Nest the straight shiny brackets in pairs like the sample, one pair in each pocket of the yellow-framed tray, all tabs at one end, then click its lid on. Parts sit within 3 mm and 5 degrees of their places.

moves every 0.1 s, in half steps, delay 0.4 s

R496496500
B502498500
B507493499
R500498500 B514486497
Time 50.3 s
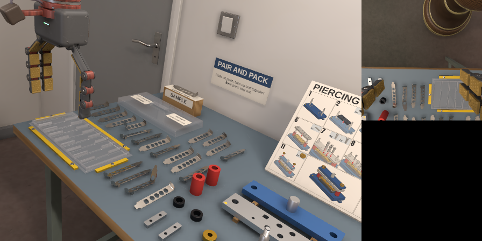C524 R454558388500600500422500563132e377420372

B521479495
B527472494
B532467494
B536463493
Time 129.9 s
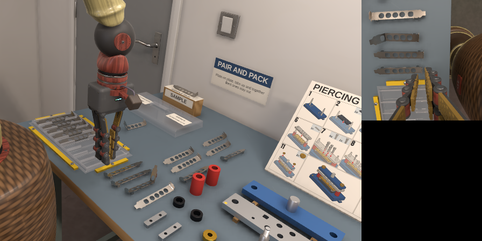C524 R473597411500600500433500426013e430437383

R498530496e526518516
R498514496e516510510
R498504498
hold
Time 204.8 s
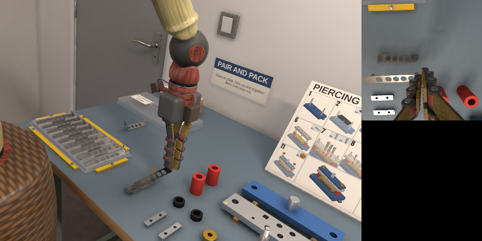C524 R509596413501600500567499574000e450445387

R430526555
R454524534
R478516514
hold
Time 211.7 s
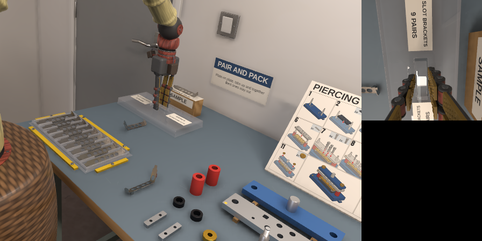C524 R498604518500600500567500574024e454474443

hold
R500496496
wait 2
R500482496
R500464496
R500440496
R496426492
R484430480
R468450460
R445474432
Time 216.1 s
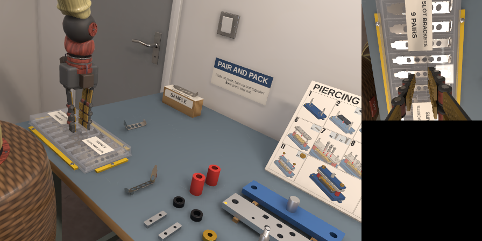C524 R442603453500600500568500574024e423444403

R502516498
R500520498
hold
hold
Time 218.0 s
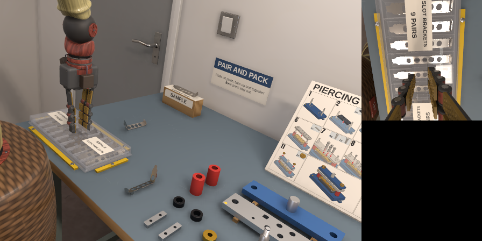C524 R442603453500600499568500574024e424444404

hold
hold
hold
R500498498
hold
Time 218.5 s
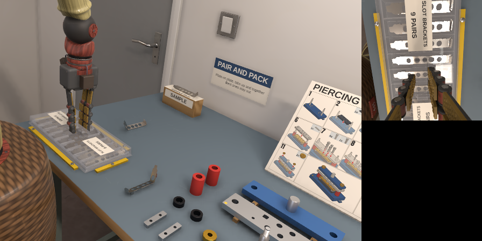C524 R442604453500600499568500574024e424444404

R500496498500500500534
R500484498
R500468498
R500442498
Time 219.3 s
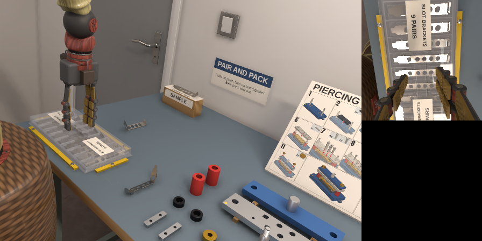C524 R443600453500600499568500574054e423443402

R476422544
R482444534
R490468522
R494486508
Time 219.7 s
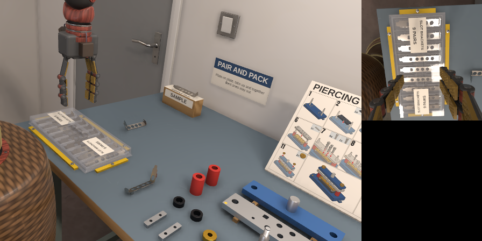C524 R440581458500600500568500574070e418436391

R498494500
hold
hold
hold
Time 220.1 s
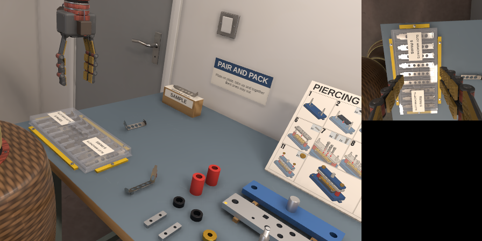C524 R437571465501600500567500574070e415434388

hold
hold
hold
hold
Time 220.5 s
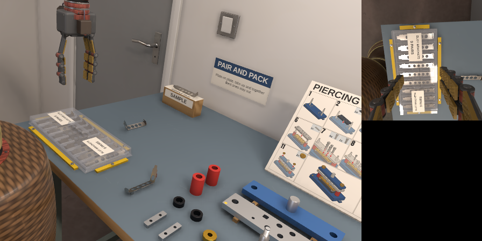C524 R437571465500600500567500574070e415434388

hold
hold
hold
hold
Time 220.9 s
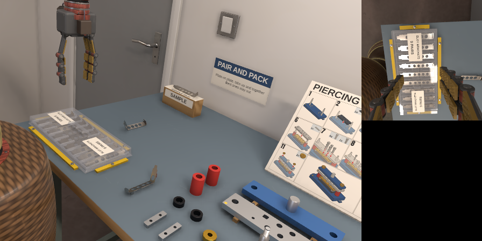C524 R437571465500600500567500574070e415434388

hold
hold
hold
hold
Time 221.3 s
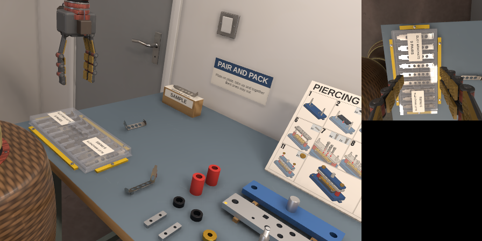C524 R437571465500600500567500574070e415434388

done
